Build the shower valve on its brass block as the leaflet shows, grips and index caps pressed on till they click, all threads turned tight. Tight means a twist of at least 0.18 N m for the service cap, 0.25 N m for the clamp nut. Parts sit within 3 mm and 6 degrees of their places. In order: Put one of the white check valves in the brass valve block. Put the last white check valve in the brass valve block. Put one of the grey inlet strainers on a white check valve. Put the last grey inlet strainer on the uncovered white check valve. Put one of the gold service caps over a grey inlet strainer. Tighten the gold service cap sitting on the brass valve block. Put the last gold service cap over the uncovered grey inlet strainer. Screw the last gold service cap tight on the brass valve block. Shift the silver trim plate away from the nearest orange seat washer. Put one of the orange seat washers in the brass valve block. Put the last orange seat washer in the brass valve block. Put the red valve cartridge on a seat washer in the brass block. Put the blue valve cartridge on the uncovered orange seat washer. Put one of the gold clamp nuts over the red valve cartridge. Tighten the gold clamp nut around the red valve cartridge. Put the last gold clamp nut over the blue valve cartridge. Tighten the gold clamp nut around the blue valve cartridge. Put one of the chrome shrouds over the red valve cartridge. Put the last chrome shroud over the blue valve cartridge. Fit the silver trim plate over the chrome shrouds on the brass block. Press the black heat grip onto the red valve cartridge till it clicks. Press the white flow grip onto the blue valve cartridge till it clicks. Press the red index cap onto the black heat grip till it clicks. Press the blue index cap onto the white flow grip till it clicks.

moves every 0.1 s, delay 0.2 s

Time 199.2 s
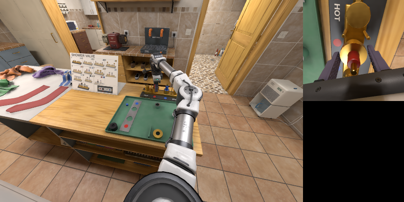C542 R508616416500600500479500598058e537566331

R500500500499443499500
R500500500500443499500
R500500500500443499500
R500500500500447499500
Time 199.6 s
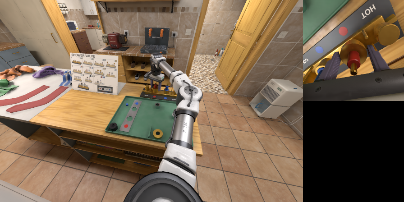C542 R508616416500600500413500550058e537567331

R500500500499466500500
hold
R500500500500498500500
hold
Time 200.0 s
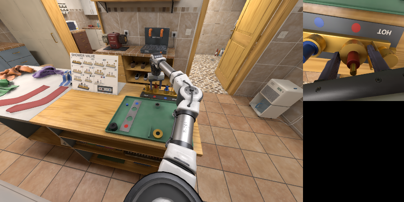C542 R508616416500600500402500482058e537567331

hold
R500500500500501500460
R500500500500500500460
R500500500500500500460
hold
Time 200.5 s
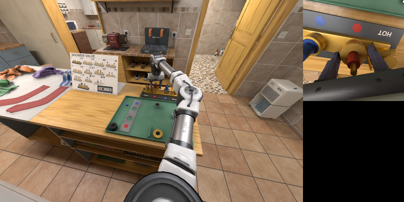C542 R508616416500600500402500481058e537567331

hold
R500500500500500500490
R500500500500504500490
R500500500500523500490
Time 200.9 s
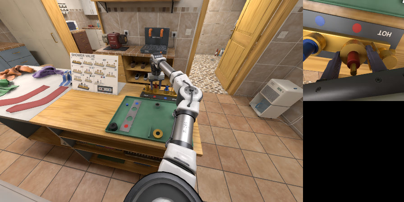C542 R508616416500600500402500481053e537567331

R500500500500544500500e500503499
R499500500500555501500
R499500500501557501500
R499500500501557501500
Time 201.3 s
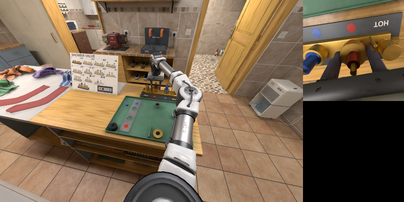C542 R508616416500600500403500523052e537567331

R499500500501557501500
R499500500501557502500
R499500500502557502500
R500500501502557502500
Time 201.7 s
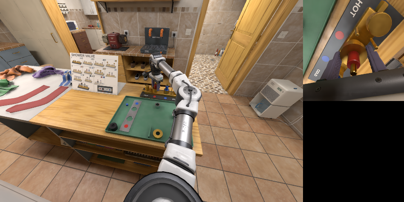C542 R508616416501600499452501588052e536567331

R500500501502557501500
R500500501502557501500
R500500501502557501500
R500500501502557500500
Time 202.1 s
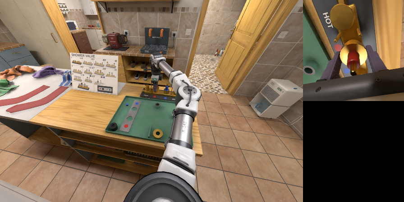C542 R508616416500600499533501595052e536567331

R500500501501557500500
R500500501501557500500
R500500501501557500500
R500500501501557500500
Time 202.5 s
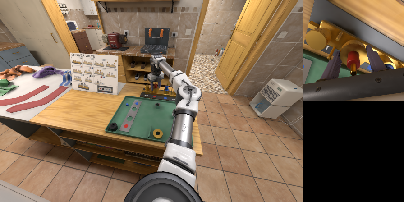C542 R508616416500600499592501539052e536566331

R500500501501557500500
R500500501501557500500
R500500500501557501500
R500500500501557501500
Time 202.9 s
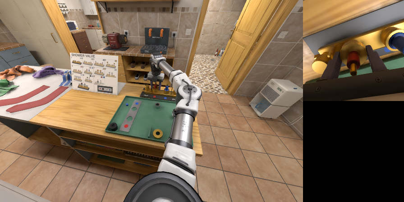C542 R508616416500600499591500458052e536566331

R500500500501557501500
R500500500502557501500
R500500500502557501500
R500500500502557501500
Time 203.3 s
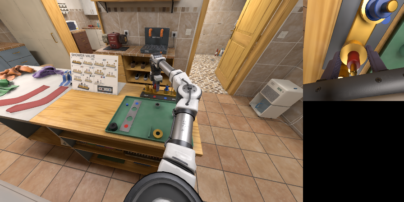C542 R508616416500600499530499405052e536565331

R500500500502557501500
R500500500502557501500e504501499
R500500500501553500500
R500500500501534500500
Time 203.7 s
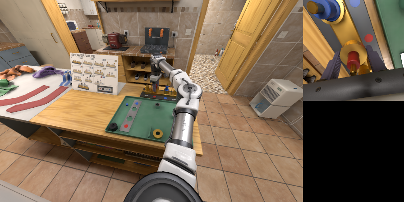C542 R508616416500600499450499413052e537564331

R500500500501513500500
hold
hold
R500500500501500500510
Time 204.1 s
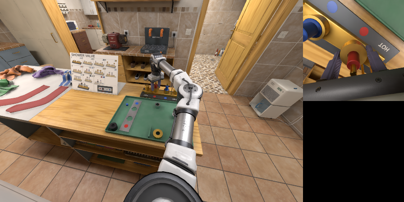C542 R508616416500600500420499440052e537564331

R500500500501500500506
hold
R500500500500500499500
R501499500500496499500
R500499501500479500500
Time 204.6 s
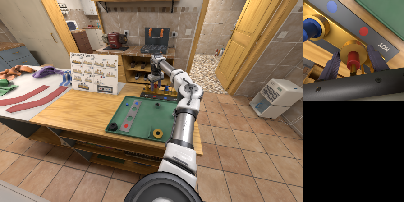C542 R508616416499600500420499440062e537564330

R500500501500460500500
R499501500500451499500
R499500500500449499500
R500500500500449499500
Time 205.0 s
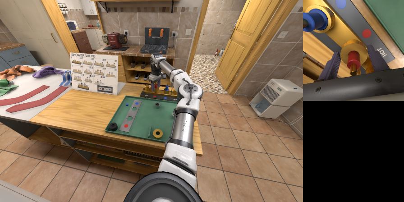C542 R508616416500600500441500420058e537564331

R500500500500448499500
R500500500499448499500
R500500500499449499500
R500501500500449499500
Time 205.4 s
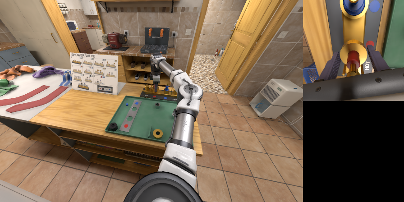C542 R508616416500600500512500401058e537565331

R500500500500449500500
R500500500500449500500
R500500500500448499500
R500500500500448499500
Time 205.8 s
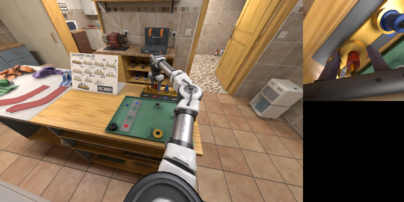C542 R508616416500600500576500435058e537565331

R500500500500452499500
R500500500500470499500
R500500500500489500500
hold
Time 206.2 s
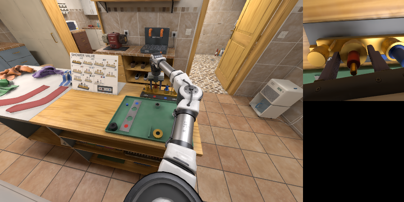C542 R508616416500600500600500504058e537566331

hold
R500500500500500500460
R500500500500500500460
R500500500500500500460
hold
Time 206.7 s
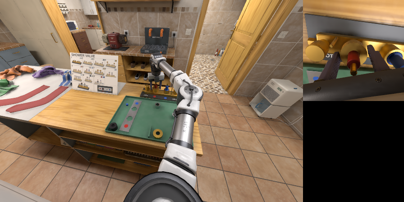C542 R508616416500600500599500513058e537566331

R500500500500500500490
R500500500500500500490
R500500500500503500490
R500500500500521500500
R500500500500541501500
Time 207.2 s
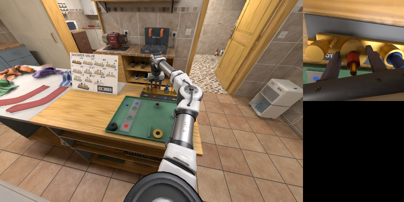C542 R508616416500600500599500513053e537566331

R500500500500551501500
R500500500500553501500
R500500500501553501500
R500500500501552502500
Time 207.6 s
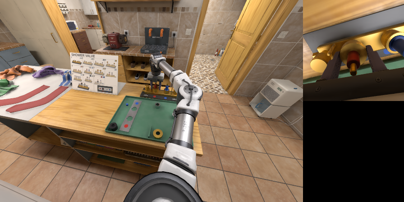C542 R508616416501600500594499465053e537565331

R500500500501552502500
R500500500501553502500
R500500500502553501500
R500500500502549501500
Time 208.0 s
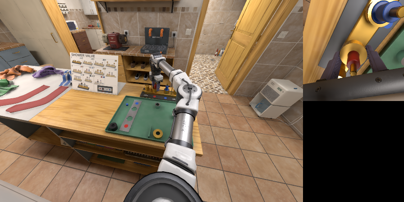C542 R508616416501600499543499410053e536565331

R500500500502532501500
R501500500
hold
hold
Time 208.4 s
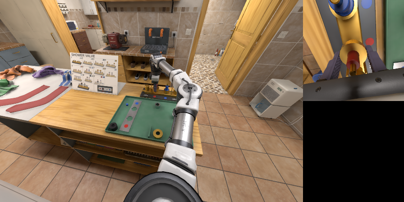C542 R508616416500600500480500402052e537564331

R501500500500514500500
R501500500500525500500
R501500500501520500500e503504500
R501500500501510500500
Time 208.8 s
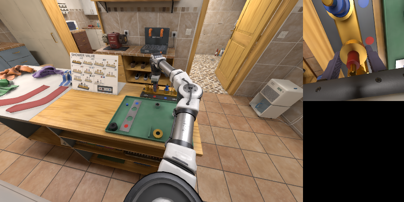C542 R508616416500600500472499404051e537564331

hold
hold
R500500500500503500516
hold
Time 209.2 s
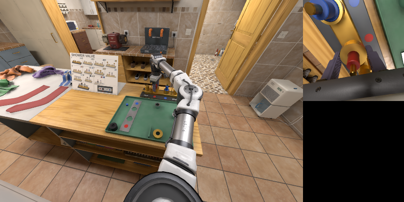C542 R508616416500600500457500410052e537565331

hold
hold
hold
hold
hold
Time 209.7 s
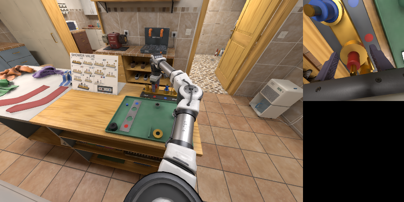C542 R508616416500600500455500411068e537565331

hold
R500489500
R500476500500498500500
R500463496500491500500
R500459489500483499500
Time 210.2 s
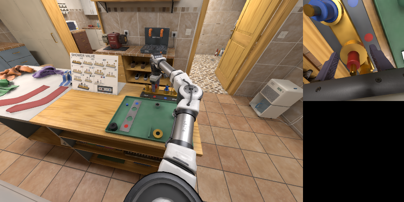C542 R508615416500600500455500411068e537565331

R500467471500474499500
R500480452500467500500
R502495439499459500500
R501506434499453500500
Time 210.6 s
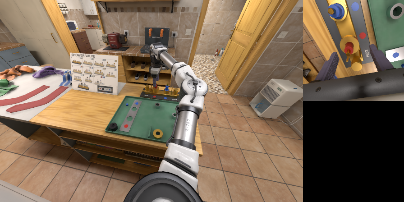C542 R508600410500600500477500403068e541557327

R500514434499451500500
R500518434498451500500
R500519435498450499500
R500519435498450500500e533522469
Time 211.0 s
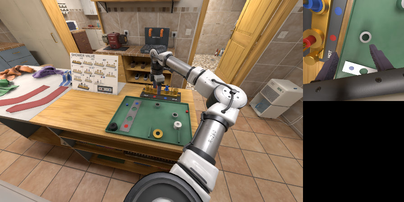C542 R508600384500600501540501408068e563556313

R500520435498450500500
R500520435499450500500
R500519438499450500500e522512468
R500518443499451500500e519505468
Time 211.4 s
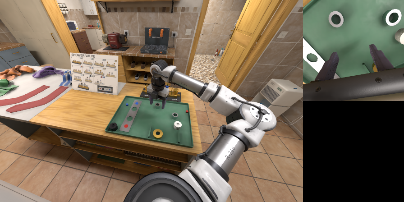C542 R508608357500600501591500458068e576564299

R500517452499456500500e515507473
R499516461499463500500e512515480
R499513474499472500500
R500511484499480500500
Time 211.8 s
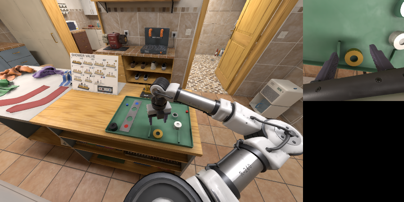C542 R508615333500600501596499526068e585568286

R500507492499489500500
hold
R500500500
hold
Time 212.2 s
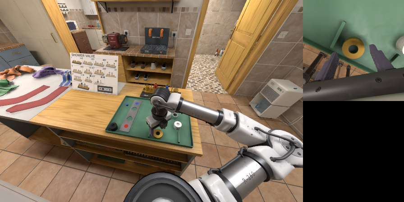C542 R508620325500600501584500555068e587573282

R500501500500500500492
R500509500500497500500
R501517499500493500500
R501519499
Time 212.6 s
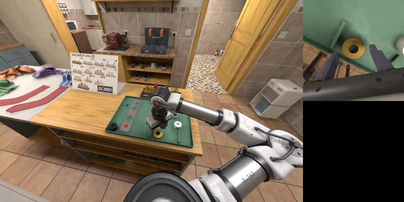C542 R508620325500600500583500555068e587573282

R501515499500498500500
R501508500
R500503500
hold
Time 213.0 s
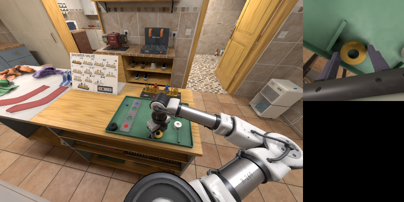C542 R508627325500600500580500561060e587577282

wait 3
R500500500500500500460
R500500500500500500460
R500500500500500500460
R500500500500500500460
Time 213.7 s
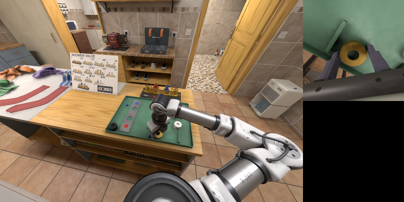C542 R508628325500600500580500561060e587577282

R500500500500500500490
R500500500500500500490
R501496502500496500490
R502489508500488500500
R504482517500479500500
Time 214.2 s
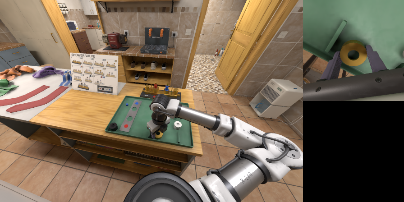C542 R508628325500600500579500561052e587577282

R507480529500471500500
R509479540500463500500e492486515
R511479550500457499500e490481519
R513478556501453499500
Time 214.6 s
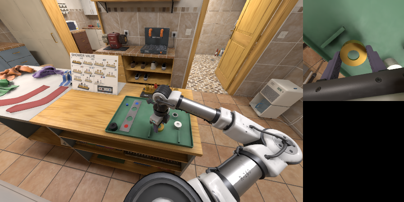C542 R511620334500600500554500584052e586575284

R514478557500451500500e484482524
R514479558500451500500e482479524
R513479558501452499500
R513480558501451499500e477484527
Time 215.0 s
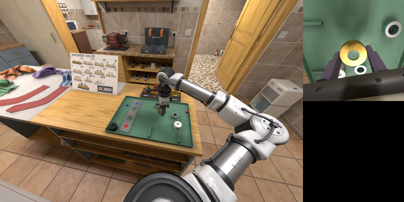C542 R516611357500600499488501599052e581568293

R514480558501451499500e474483528
R514479559501451499500e471488529
R514480559501451499500
R514484558501455499500
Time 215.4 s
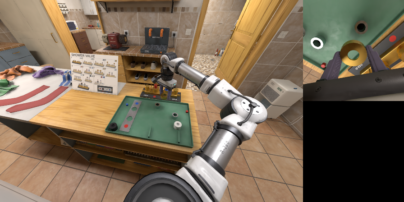C542 R522603381500600499426500567052e571561305

R514487557501461499500
R511497548501468499500
R507513531501476499500
R504524515501485499500
